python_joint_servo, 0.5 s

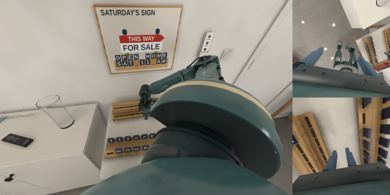R joints 70 89 -102 111 -104 61 -14, 312 -447 112, -1 -1 -100, -65 76 -1, 27. L joints 145 37 -113 98 -46 98 -124, 383 163 541, 0 0 -100, 0 -100 0, 110. Torso joints 472. Base. Head -58 40. Camera 74 -72 649, 41 -65 -64, -85 -53 0
right.servo_j([1.216, 1.552, -1.782, 1.940, -1.814, 1.060, -0.252])
right.gripper.move(0.027)
left.servo_j([2.534, 0.640, -1.969, 1.717, -0.808, 1.703, -2.169])
left.gripper.move(0.110)
torso.move(0.472)
base.move(0.000, 0.000, 0.000)
head.move(-1.012, 0.699)

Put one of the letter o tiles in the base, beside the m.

right.servo_j([1.197, 1.400, -1.894, 2.206, -2.082, 1.083, 0.256])
left.servo_j([2.533, 0.641, -1.969, 1.720, -0.810, 1.701, -2.168])
torso.move(0.473)
head.move(-1.009, 0.698)
